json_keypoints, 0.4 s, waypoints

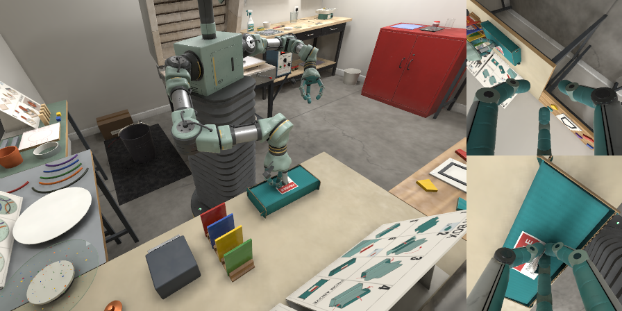R 541 -238 930, 6 -2 -100, -93 36 -7, 0, tips 0 -9 145, 6 4 147, -6 4 146. L 424 260 1048, 42 -61 -67, -38 55 -74, 47, tips 0 32 146, 28 -16 146, -27 -16 146. Base. Camera 822 -765 1549, -53 57 -63, 77 64 -7
{"right": {"points": [533.1, -235.3, 1050.2, 549.8, -241.3, 931.1, 531.2, -234.2, 929.8], "thumb": [0.0, -8.9, 145.5], "index": [5.6, 3.9, 146.6], "middle": [-5.9, 3.8, 146.2]}, "left": {"points": [373.4, 333.1, 1127.7, 411.6, 278.1, 1022.7, 437.2, 241.3, 1072.6], "thumb": [0.0, 31.8, 146.3], "index": [27.5, -15.5, 146.3], "middle": [-27.1, -15.6, 146.3]}, "base": [0.0, 0.0, 0.000]}

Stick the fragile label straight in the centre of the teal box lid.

{"right": {"points": [528.7, -234.5, 1046.1, 545.5, -240.3, 927.0, 526.7, -233.5, 925.8], "thumb": [0.0, -2.8, 142.4], "index": [-4.3, -2.5, 140.0], "middle": [3.5, -2.1, 139.7]}, "left": {"points": [372.5, 333.5, 1128.1, 410.8, 278.5, 1023.0, 436.3, 241.8, 1073.0], "index": [27.6, -15.6, 146.2], "middle": [-26.5, -16.5, 146.7]}}
